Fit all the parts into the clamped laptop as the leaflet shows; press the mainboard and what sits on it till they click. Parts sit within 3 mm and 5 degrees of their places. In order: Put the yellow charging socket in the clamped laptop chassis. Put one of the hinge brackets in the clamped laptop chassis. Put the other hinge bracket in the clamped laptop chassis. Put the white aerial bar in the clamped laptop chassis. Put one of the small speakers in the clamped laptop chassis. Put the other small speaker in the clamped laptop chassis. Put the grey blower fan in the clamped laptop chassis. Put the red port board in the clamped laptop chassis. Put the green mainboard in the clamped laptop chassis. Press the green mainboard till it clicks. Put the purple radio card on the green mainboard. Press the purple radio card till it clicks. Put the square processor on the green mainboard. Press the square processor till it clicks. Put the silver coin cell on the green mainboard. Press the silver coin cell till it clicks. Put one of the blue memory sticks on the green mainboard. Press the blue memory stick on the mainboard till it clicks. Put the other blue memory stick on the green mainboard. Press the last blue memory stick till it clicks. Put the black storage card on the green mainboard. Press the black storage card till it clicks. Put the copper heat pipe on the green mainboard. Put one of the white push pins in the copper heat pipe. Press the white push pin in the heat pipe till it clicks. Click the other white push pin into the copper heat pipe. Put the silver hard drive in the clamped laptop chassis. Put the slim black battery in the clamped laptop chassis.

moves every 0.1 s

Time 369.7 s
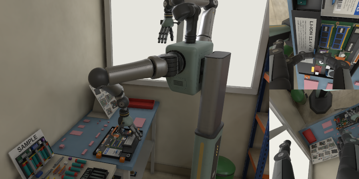C519 R558544641500600500441500419126t500425645i523574647m500574647r477574647e633486656 L489682552511599498404511526000t500509628i523415643m500494630r477417644e460571496

L502516491e504513492
L501514498e503514497
L501508500
hold
hold
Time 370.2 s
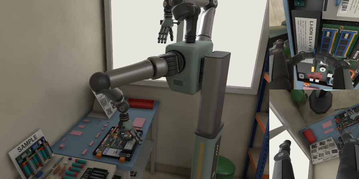C519 R558545641500600500441500419126t500425645i523574647m500574647r477574647e633486656 L489689550511599497404511526000t500509628i523415643m500494630r477417644e461575494

hold
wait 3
L501499501
Lt500491495i500499499m500516489r500494496
hold
Li500501500
